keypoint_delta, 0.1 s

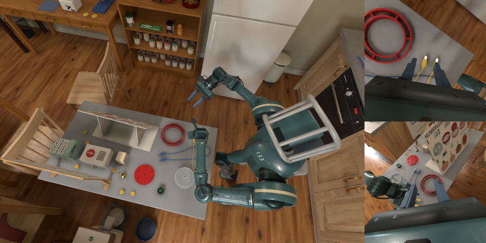R 88 833 581, -64 65 -42, -55 0 84, 44. L 122 1072 486, -5 93 37, 99 0 14, 44. Base. Camera 1151, 3 88 48, 100 -4 0

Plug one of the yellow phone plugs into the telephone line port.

R500500500499500501500500501 L500517504500499500500499500 B500500500
